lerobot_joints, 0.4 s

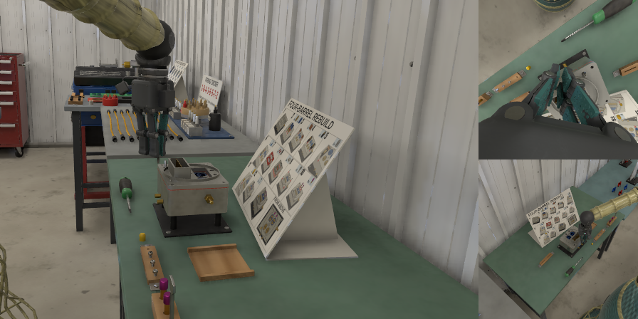R joints 134 57 51 130 -73 -77 -71, 552 -251 170, -1 -2 -100, 73 68 -2, 8. Torso joints 587. Base. Camera 447 -1246 413, 29 92 -26, 96 -28 6
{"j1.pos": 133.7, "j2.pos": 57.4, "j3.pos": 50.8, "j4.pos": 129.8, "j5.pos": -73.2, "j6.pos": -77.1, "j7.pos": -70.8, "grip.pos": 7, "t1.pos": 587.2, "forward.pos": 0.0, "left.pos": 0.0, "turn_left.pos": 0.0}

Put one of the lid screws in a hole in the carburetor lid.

{"j1.pos": 129.2, "j2.pos": 48.2, "j3.pos": 54.2, "j4.pos": 128.0, "j5.pos": -72.1, "j6.pos": -72.1, "j7.pos": -75.1, "grip.pos": 0, "t1.pos": 587.5, "forward.pos": 0.0, "left.pos": 0.0, "turn_left.pos": 0.0}
